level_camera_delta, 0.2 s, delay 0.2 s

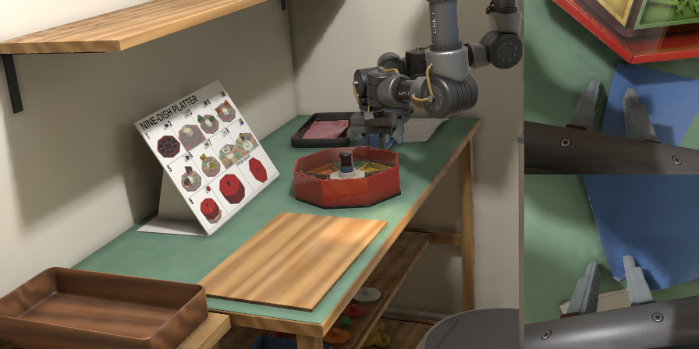R 309 672 2246, -1 100 0, -89 -1 45, 29. L 235 672 2084, 0 100 0, -89 0 45, 29. Base. Camera 695, -3 31 95, 99 10 0

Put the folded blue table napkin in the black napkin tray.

R500503500 L500502500 B500500500
